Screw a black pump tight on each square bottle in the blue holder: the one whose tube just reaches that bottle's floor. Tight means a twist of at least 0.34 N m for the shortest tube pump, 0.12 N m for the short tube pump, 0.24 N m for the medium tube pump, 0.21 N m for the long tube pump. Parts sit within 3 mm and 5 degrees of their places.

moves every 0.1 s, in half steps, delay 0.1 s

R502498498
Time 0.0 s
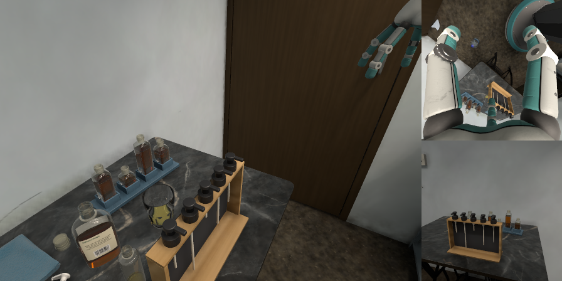C531 R611539387500600500438500422158t500410647i585472647m553573647r447573647l415472647e628404317

B503501500
B510504500
B520507500
B529511500
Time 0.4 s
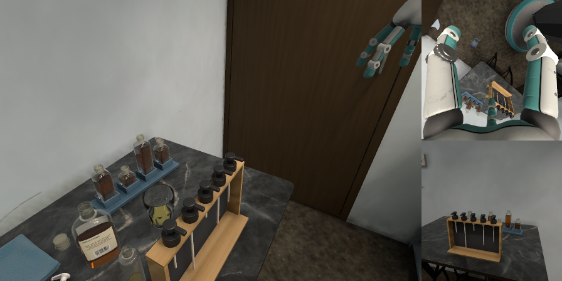C531 R608538388500600500438500422158t500410647i585472647m553573647r447573647l415472647e624404318

B537514500
B543517500
B547518500
B549518500
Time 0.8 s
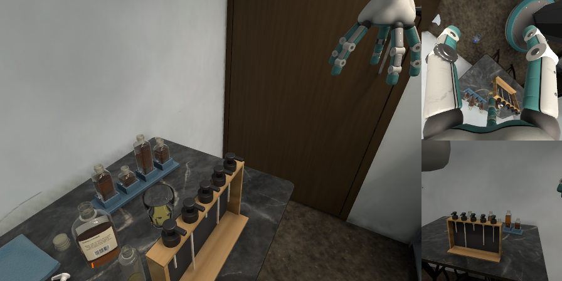C531 R591538393500600500438500422158t500410647i585472647m553573647r447573647l415472647e611404322

B549518500
B546517500
B541516500
R504498498 B535513500
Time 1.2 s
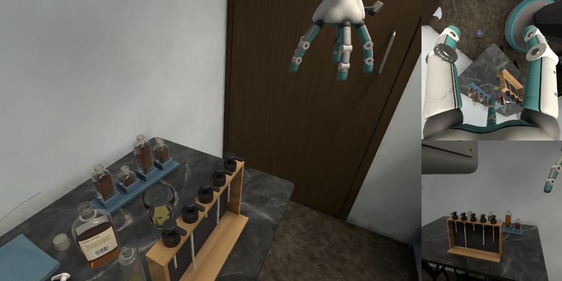C531 R568539401500600500438500421158t500410647i585472647m553573647r447573647l415472647e586404330

B527510500
B518507500
B508503500
hold
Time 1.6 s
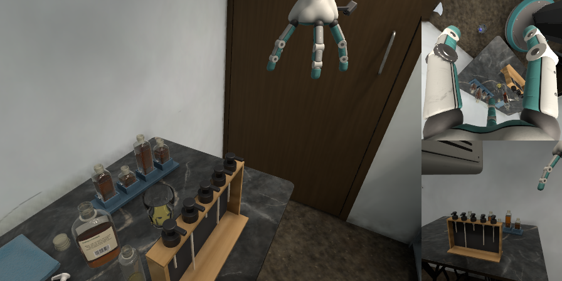C531 R559539404500600500438500421158t500410647i585472647m553573647r447573647l415472647e578404333

hold
hold
hold
hold
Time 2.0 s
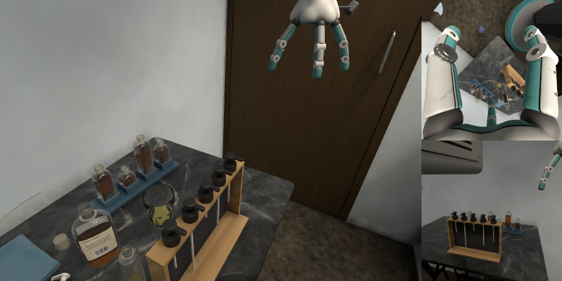C531 R560538404500600500438500422158t500410647i585472647m553573647r447573647l415472647e577405333

hold
hold
hold
R496500492500504500500t500503500i497501500m498498500r502498500l503501500
R487500483500508500500t500506500i494502500m496495500r504495500l506502500
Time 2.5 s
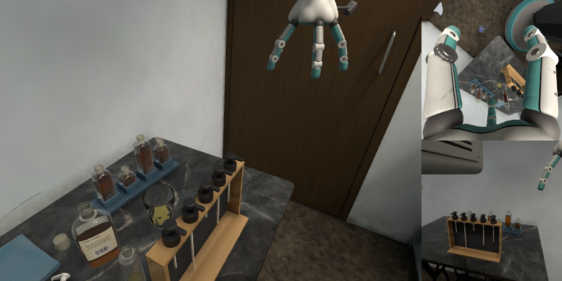C531 R560538404500600500438500422158t500410647i585472647m553573647r447573647l415472647e577405333

R472502465500514500500t500509500i492503500m495493500r505493500l508503500
R460502452500522500500t500510500i491503500m494492500r506492500l509503500
R449504438500530500500t500509500i490503500m494492500r506492500l510503500
R442506429500536500500t500507500i490503500m494491500r506491500l510503500
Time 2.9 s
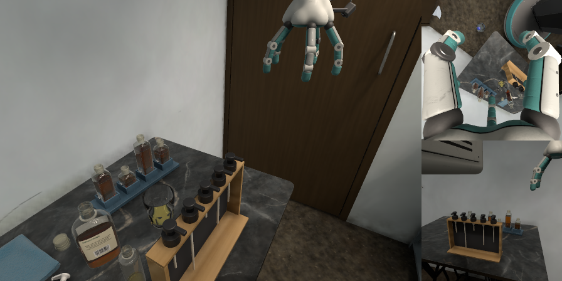C531 R552539396501600500428500431142t500421647i575476647m546564647r454564647l425476647e574403328

R438506427500546502500t500505500i490503500m494491500r506491500l510503500
R438506427500554502500t500505500i490503500m494491500r506491500l510503500
R438506427500562500500t500506500i490503500m494491500r506491500l510503500
R438506427498568500500t500507500i490504500m494491500r506491500l510504500
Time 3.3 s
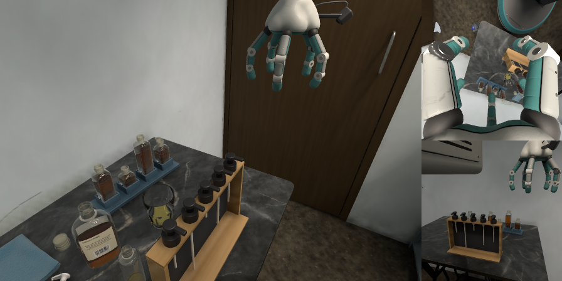C531 R540541382500600500410500455122t500428647i565479647m540555647r460555647l435479647e572401323

R438504429500572502500t500508500i489504500m493491500r507491500l511504500
R440506429500576502500t500509500i490503500m494492500r506492500l510503500
R440506427498578502500t500509500i496501500m497496500r503496500l504501500
R438506427498576502500t500509500i496501500m498497500r502497500l504501500
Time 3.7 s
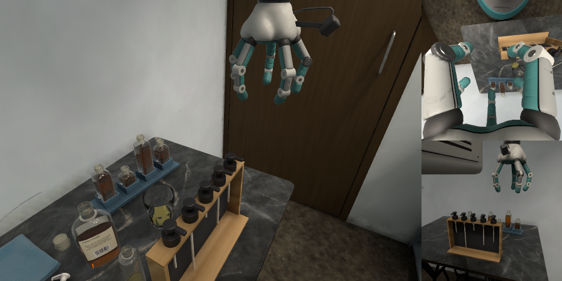C531 R527542367501600501400501507099t500437647i552483647m532544647r468544647l448483647e568400317

R438506429500574502500t500504500
R438506429500572502500t500504500
R440508429498566502500t500504499i495502499m497496499r503496499l505502499
R441514431498558502500t500514497i482506495m488484495r512484495l518506495
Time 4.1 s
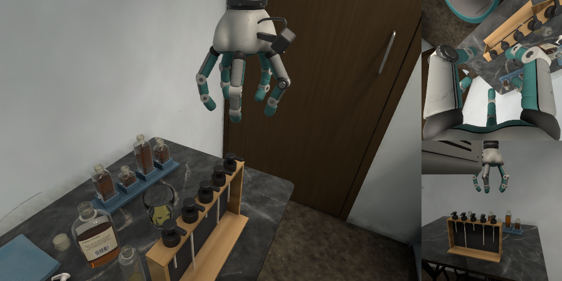C531 R513544351501600501419500558090t500445647i549484647m531542647r469542647l451484647e563400313

R447524439498550502500t500502500i501500500m500500499r500500499l499500500
R455534448498542502500i505498501m503504501r497504501l495498501
R466542462498534502500
R479546475500526502500
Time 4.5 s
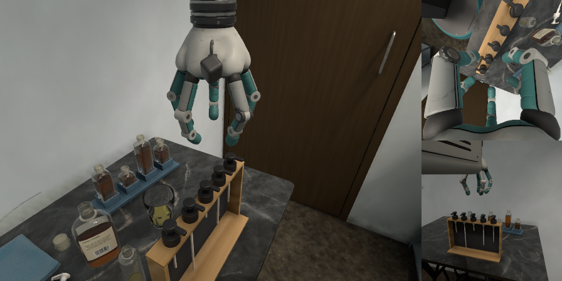C531 R501549337500600500446500584078t500451646i544486646m527537646r473537646l456486646e554403311

R491540488500518500500
R500526496498512500500
R502512500
hold
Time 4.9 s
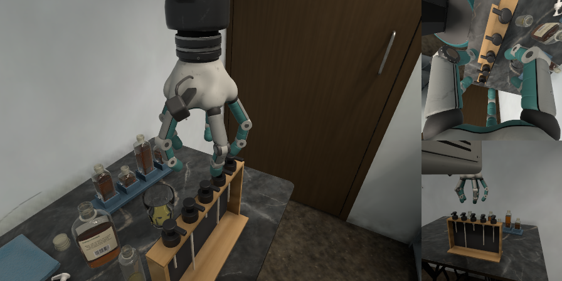C531 R498558334501600500460500592086t500449647i548484647m530541647r470541647l452484647e545408313

hold
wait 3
R504498500
R506496500
hold
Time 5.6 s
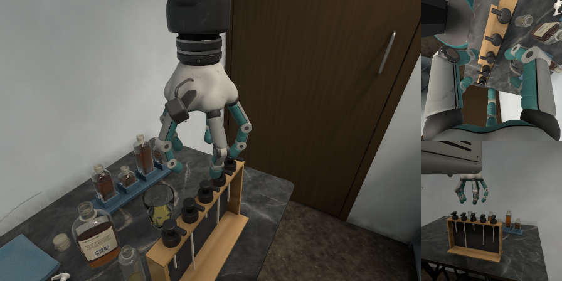C531 R498558334500600500460500592086t500449647i548484647m530541647r470541647l452484647e545407313

hold
hold
R502500502t500504500i497501500m498497500r502497500l503501500
R504502502t500507500i493502500m496494500r504494500l507502500
R504506500t500510500i490503500m494492500r506492500l510503500
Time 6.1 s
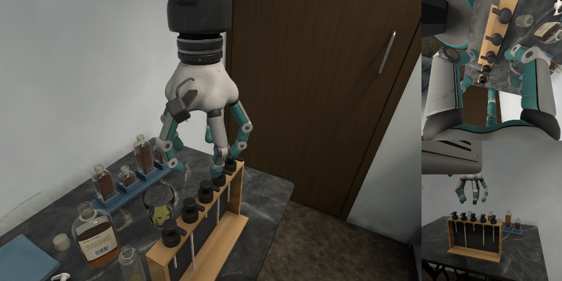C531 R498558334500600500460500592080t500452647i546485647m528539647r472539647l454485647e545408313

R504508500t500511500i489504500m493491500r507491500l511504500
R504512500t500511500i489504500m493490500r507490500l511504500
R504516502t500511500i489504500m493490500r507490500l511504500
R504518502500498502500t500511500i488504500m493490500r507490500l512504500
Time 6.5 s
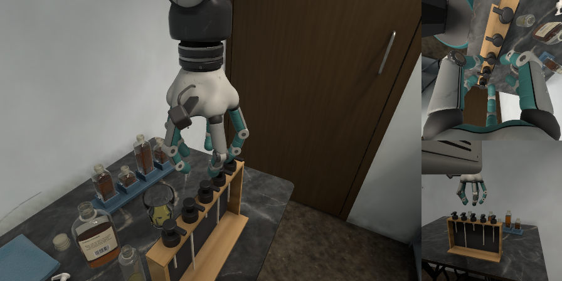C531 R498561334500600500460500592057t500464647i535489647m521529647r479529647l465489647e544409314

R504518502t500505499i493502498m496494498r504494498l507502498
R504518500t500519491i475508487m484478487r516478487l525508487
R504518500t500502500i498501500m499498500r501498500l502501500
R506518500t500503499i496501499m497496499r503497499l504501499
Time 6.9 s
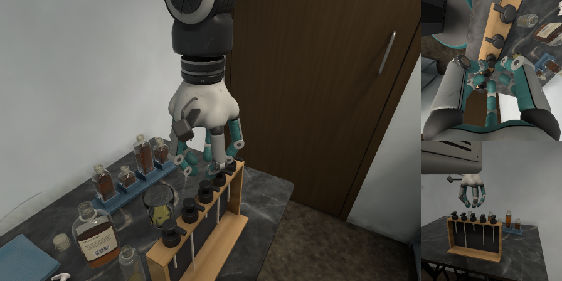C531 R499565334500600500459500591021t500479643i517494641m510514642r490514642l483494641e541411315

R504518502t500514493i482506489m489485489r511485489l518506489
R504514502t500498502i504499503m503504503r497504503l496499503
R504510500t500506497i491503495m494492495r506492495l509503495
R504506500t500489505i513496507m508511507r492511507l487496507
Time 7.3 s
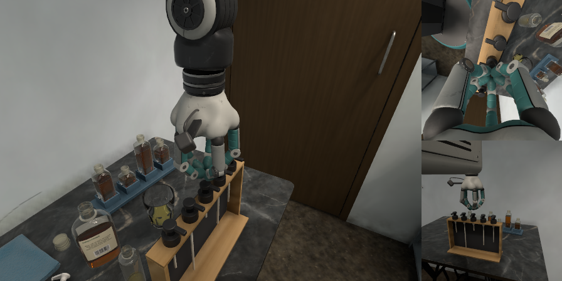C531 R499569334500600500459500591016t500482643i514495642m509512642r491512642l486495642e538413317

R504504500500498500500t500493503
hold
Rm503505502
hold
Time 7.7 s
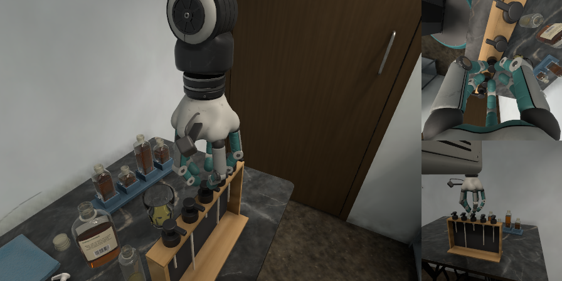C531 R499570334500600500458500591033t500475646i523492646m514519646r486519646l477492646e537414317

hold
hold
R502510500500502500500
R500522500
R500526500
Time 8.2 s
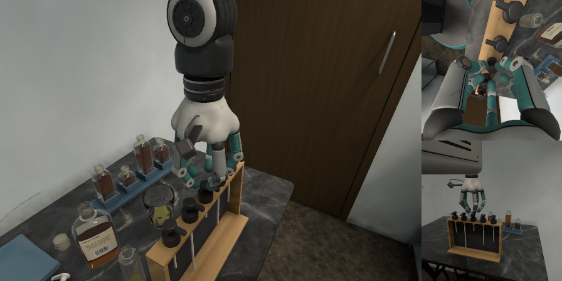C531 R499572334500600500459500591033t500475646i523492646m514520647r486520646l477492646e535416318

R502522500t500501500i499501500m499499500r501499500l501500500
R502512500t500505500i496502500m497496500r503496500l504501500
hold
Rt500505500i496501500m497496500r503496500l504502500
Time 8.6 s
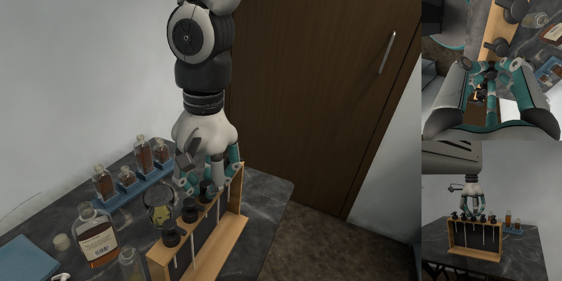C531 R499575334500600500459500591027t500479646i520494646m512518647r488517647l480493646e533418319

Rt500505500i496501500m497496500r503496500l504502500
Ri496501500m497496500r503496500l504502500
Rt500501500i496501500m497495500r503496500l504501500
Rt500499500i495502500m500500499r500500499l500499500
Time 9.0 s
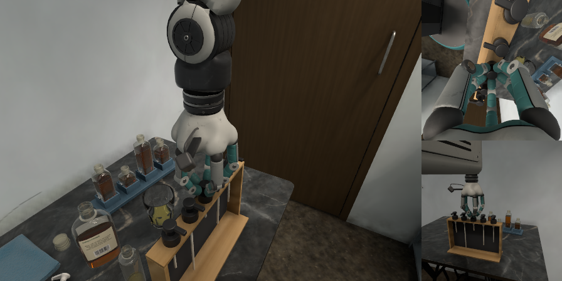C531 R499575334500600500459500591020t500482647i517494647m511515647r490514647l482495647e533418319

Rt500506498i494502497m495494496r505494496l507502497
Rt500515492i484506489m489486489r511485489l517505489
Rt500521488i475509481m484477481r517477481l527508481
Rt500520487i473509480m483476480r518476479l528508480
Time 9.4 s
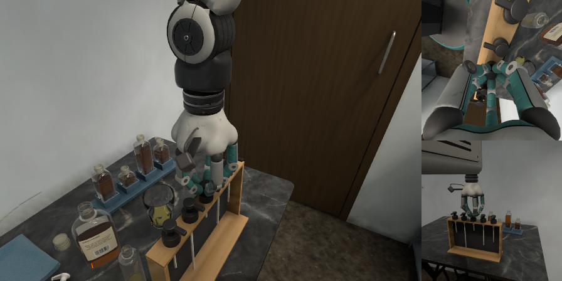C531 R499575334500600500459500591016t500484646i515495646m509513646r490513646l484496646e533418319

Ri474509481
Rt500514492i481507487m488483487r514483486l519505488
Rt500513492i482507488m488483488r513483487l519505489
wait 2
R502486502
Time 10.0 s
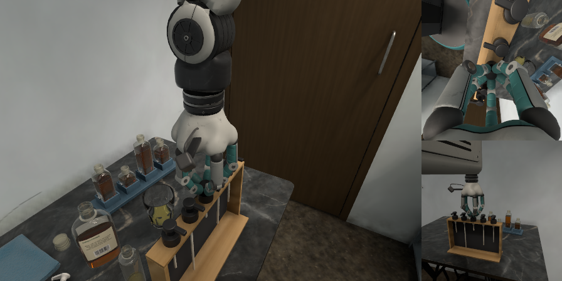C531 R499575334500600500459500591016t500484646i515495646m509512646r490512646l484496646e533418319

R502470502
R504446500500496500500
R504426500500488500500
R502416502500472500500i483507489r514484487l519505488
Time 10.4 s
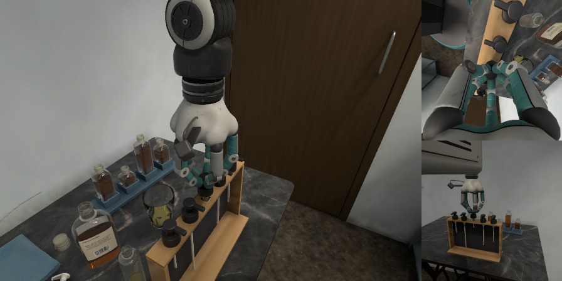C531 R499567334500600500457500590016t500484646i515495646m509512646r490512646l484496646e541411315

R494416506500454500500t500516491i480508486m487481485r516482484l522506486
R479428521500432500500t500518489i478509484m485479482r517479482l525506483
R460446538500416500500t500520488i475510482m483477480r519477480l527507481
R445472553500408500500
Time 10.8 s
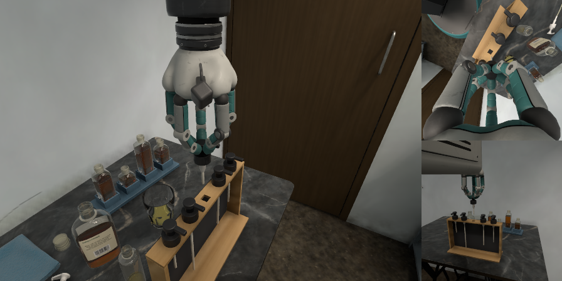C531 R497552336500600500431500572015t500484646i515495646m509512646r491512646l484496646e549405312

R437490559500404500500
R435498563500402500500
R433498563502400500500
R433500563502400500500
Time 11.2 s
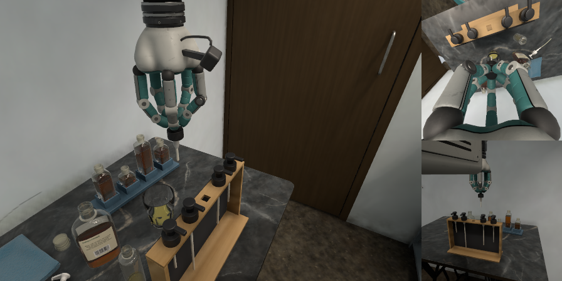C531 R481549350500600500400500501015t500484646i515495646m509512646r491512646l485496646e541412319

R433498563500400500500
R431498563500400502500
R431498563500398502500
R433498563500398502500
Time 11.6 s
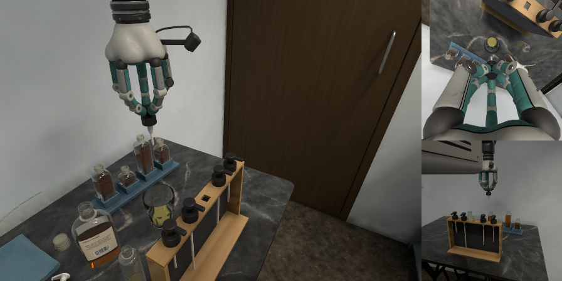C531 R466549363500600500426500432015t500484646i515495646m509512646r491512646l485496646e532421326

R429498566502400502500
R427498570502400502500
R427502568500408502500
R431510565500422502500
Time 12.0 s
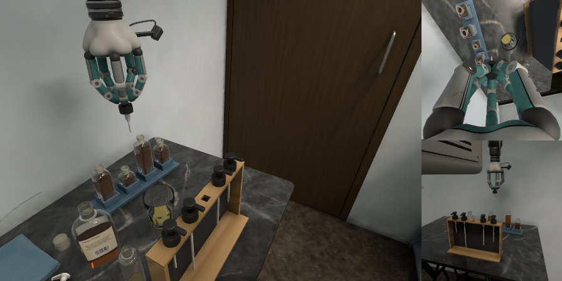C531 R452549376500600500483500401015t500484646i515495646m509512646r491512646l485496646e526431332

R445528553502440502500
R466548534502460502500
R485550517502478502500
R496538506
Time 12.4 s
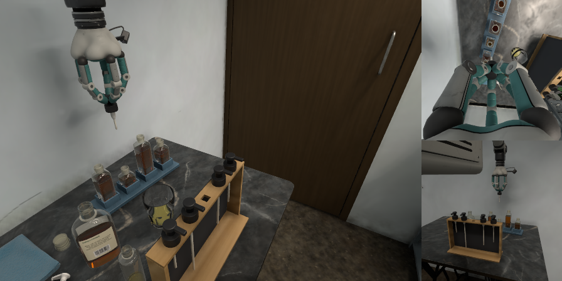C531 R439557387500600500530500405015t500484646i515495646m509512646r491512646l485496646e517451339

R502522502500498502500t500514492i484508489m488483487r514484486l519503488
R502508500
hold
hold
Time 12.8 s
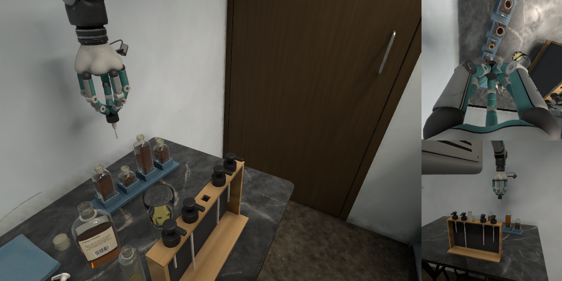C531 R438561388500600500533500405015t500484646i515495646m509512646r491512646l485495646e516453339

hold
R504506500
R504518500
R504536500
R502552500
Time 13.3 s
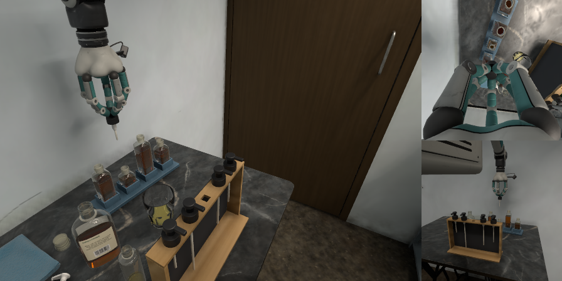C531 R438564388500600500532500405015t500484646i515495646m509512646r491512646l485495646e516456340

R502566500
R502572500
R504570500
R504560502
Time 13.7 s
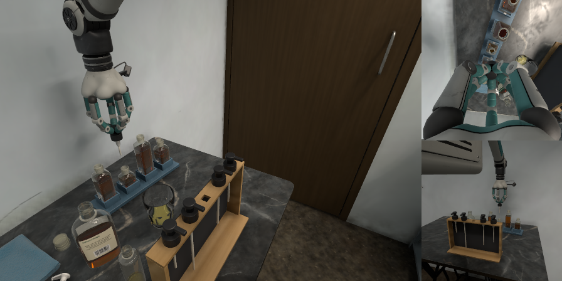C531 R438579388500600500532500405015t500484646i515495646m509512646r491512646l485495646e513466341

R504542500
R504524500
hold
hold
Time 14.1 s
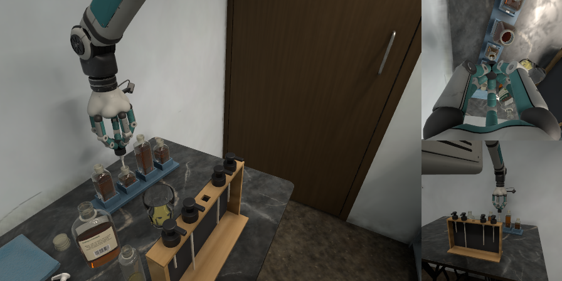C531 R438587388500600500532500405015t500484646i515495646m509512646r491512646l485495646e512471342

hold
R502498500
hold
hold
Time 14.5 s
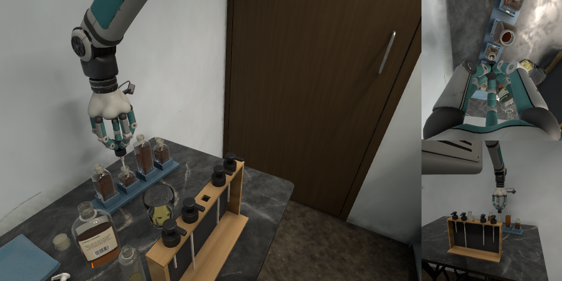C531 R438587388500600500532500405015t500484646i515495646m509512646r491512646l485495646e512471342

hold
R504510500
R504524500
R504538500
R504544500
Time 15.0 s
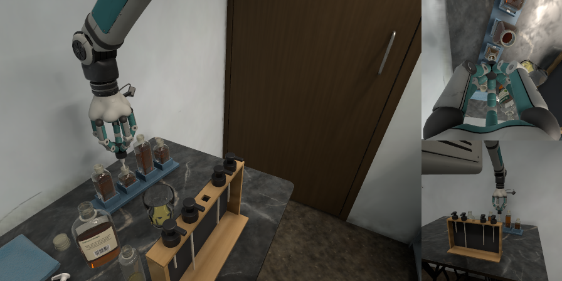C531 R438591388500600500532500405015t500484646i515495646m509512646r491512646l485495646e512475342

R504538500
R504528500
R504518500
R504514500
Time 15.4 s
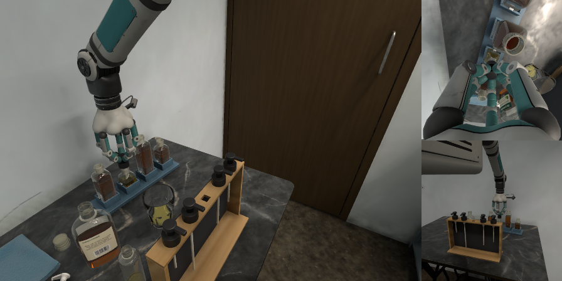C531 R438599388500600500532500405015t500484646i515495646m509512646r491512646l485495646e512481342

R504512500
R504512500t501515491i484508490l519503489
hold
hold
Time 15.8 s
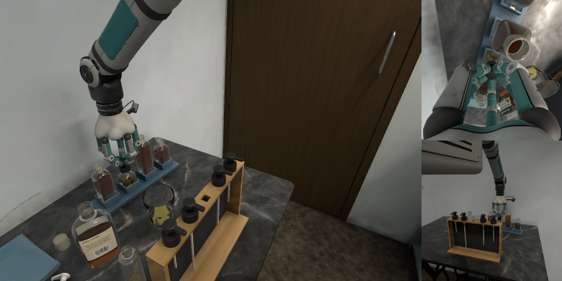C531 R438602388500600500532500405015t500484646i515495646m509512646r491512646l485495646e512484342

Rt501515491
Rt501516490i482508489m487482486r515483485l520503487
R502500500500504500500t501517489i482508488m486481484r516481483l522504486
R502500500504520498500t501516490i483508489m487482486r515482485l520504487
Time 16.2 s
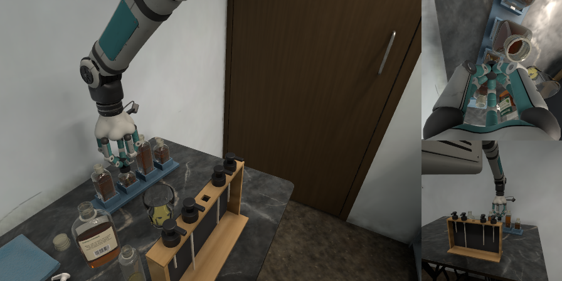C531 R439602388500600500532500405015t500484646i515495646m509512646r491512646l485495646e512484342

R504500500506540496500t501514492i486507492m488484488r513485488l517502490
R504500498508560496500t501513493i488506493m489486490r512486490l515502492
R504500498508568498500t501512494i489506494m490487491r511487491l514501493
R506496498506540500500t501511493i490506494m490488491r510488491l512500493
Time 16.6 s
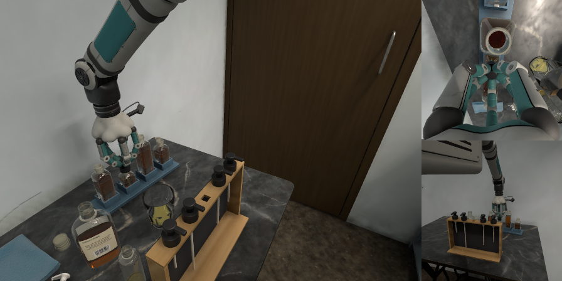C531 R438602388503600504499504400015t500483646i516494646m510512646r491512646l485496646e511484341

R508490498502506500500t501511494i491506495m491489492r509489492l512500494
R508486498500490498500t501511494i490507493m491490492r509490492l511500494
R506482500500490498500t501511495i491506495m491490493r509490493
R502484502t501511494i490506494l511500494
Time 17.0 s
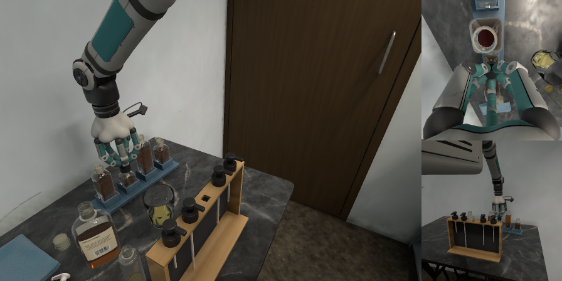C531 R439601387504600505494505400016t500483647i515495646m509512646r490512646l484495646e510482340

R500488502t501511494i491505495r509491493
R500496502t501509495i492504496m493491494r508492494l509500496
R502510502502506500500t501507496i494503496m495493495r507494495l507499497
R502510502502520502500t501507496
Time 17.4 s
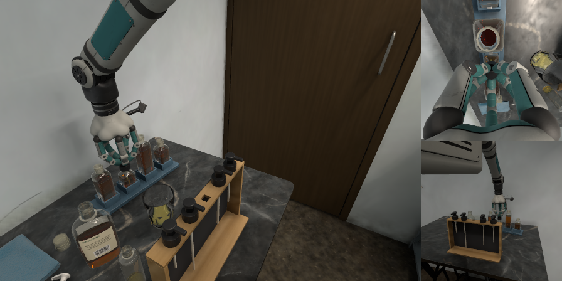C531 R439601388504600505492506400016t500483647i516495646m509512646r491512646l484495646e510484340

R502506500502538502500i493503496
R504506500502560504500t501509495i492504496m493492495r507493495l509500496
R504506500502580504500t501510494i491504495m492491494r508492494l510500495
R504504500504594506500t501510494i490504495r508491494
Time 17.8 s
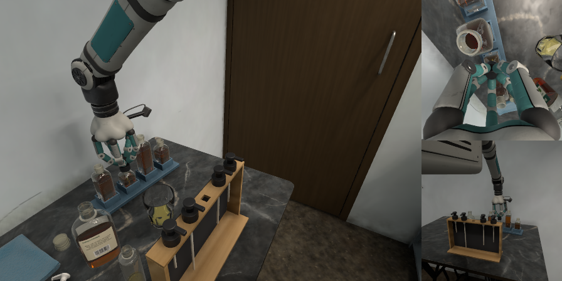C531 R438601388504600505453506412016t500483646i516494646m510512646r491512646l484495646e510485340

R506504500504602506500t501510495l511500495
R506504500504604506500t501510495i491504496
R506504500504604506500t501510495i492504496
R506504500504604506500
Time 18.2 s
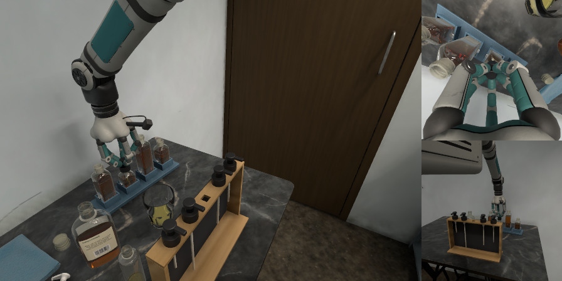C531 R438602388504600506405505468016t500483646i516494646m510512646r491512646l484495646e510484340

R504502500504606506500
R504502500504606506500
R504502500504604506500
R504502500504604506500t501511494m492492494
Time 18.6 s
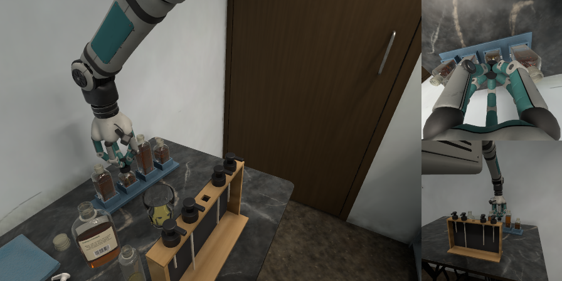C531 R438602388504600506406502535016t500483646i515494646m509512646r491512646l484495646e510485340

R506500500504604506500
R506500500504604506500
R504500500504604506500
R504500500504604506500t501510495r508490493
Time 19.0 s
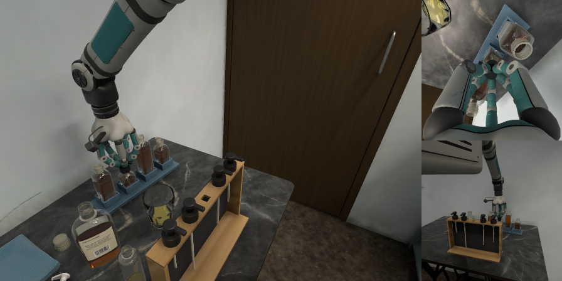C531 R438602388504600505466496594016t500483646i515495646m509512646r491513646l484495646e510485340

R504500500504604506500
R504500500504604506500
R504500500504604506500
R504500500504604506500
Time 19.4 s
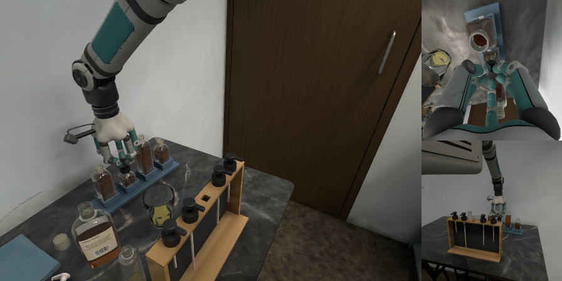C531 R438602388504600505542494591016t500483646i515495646m509513646r491513646l484495646e510485340

R504500500504604506500
R504500502504602506500
R504500502504600506500
R504500500504594504500
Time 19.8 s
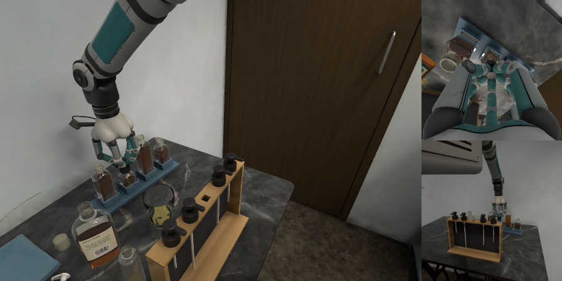C531 R438602388504600505589495545016t500483646i516495646m509513646r491513646l484495646e511485340

R504500500504582504500
R504500500504562504500
R504500500502540502500t501506497i494502497m495494496r505493496l507500496
R502500502500520500500t500502499i499500499m499499499r501498499l502500499
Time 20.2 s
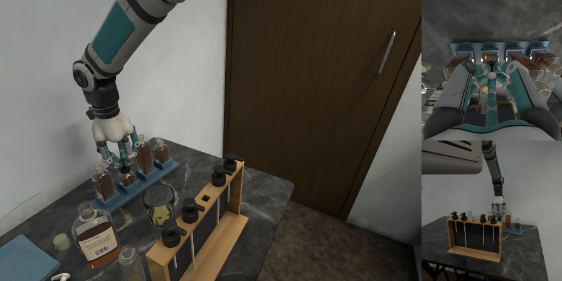C531 R439602388503600505600497493016t500483646i516495646m509513646r491513646l484495646e510484340

Rt500499500i501500500m500501500r500501500l499500500
Rr500501500
R504500500t500499500i501500500m500501500r500501500l499499500
Rt500499500i501500500m501501500r499501500
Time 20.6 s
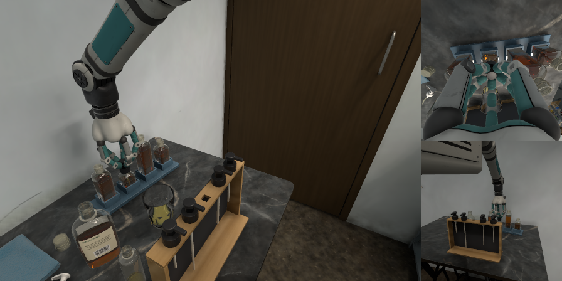C531 R439602388504600505599497487020t500482646i517495646m510514646r490514647l482496646e511485340

Rt500498500i503499500m501502500r499502500l498498500
Rt500498500i502499500
Rt500498500l498498500
Rt500499500l499499500
R502492500t500501500
